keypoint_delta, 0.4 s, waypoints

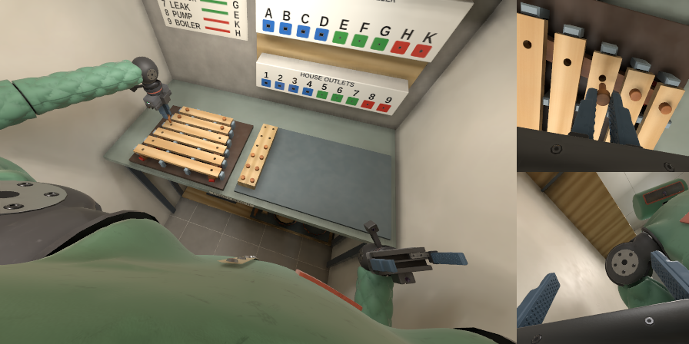R 306 410 57, -11 -98 -17, -99 12 -8, 110. L -407 652 702, 0 100 0, 32 0 95, 16. Base. Camera 1630, 0 85 52, 100 0 0

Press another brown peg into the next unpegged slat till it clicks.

R500500500 L497507501493499486503499516 B500500500
